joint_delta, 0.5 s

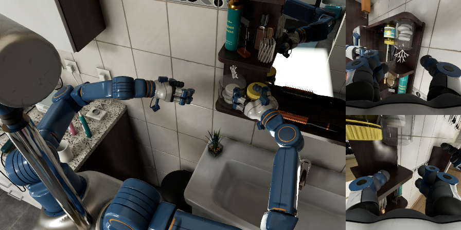R joints -92 -82 -73 100 -31 42 -151, 520 -331 1309, 68 74 0, -74 68 0, 50, tips 0 -38 117, 15 35 118, -16 35 118. L joints 33 92 97 126 45 -65 148, 485 -112 1280, 64 -69 -34, 67 72 -19, 62, tips 0 43 116, 15 -41 118, -15 -42 117. Torso joints 339. Camera -213 -455 1967, 60 34 -72, 43 -90 -7

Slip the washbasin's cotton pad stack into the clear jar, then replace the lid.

R556513509519551526470510t500495500i500505500m500505500 L500500500501500499501501t500500500i500501500m500500501
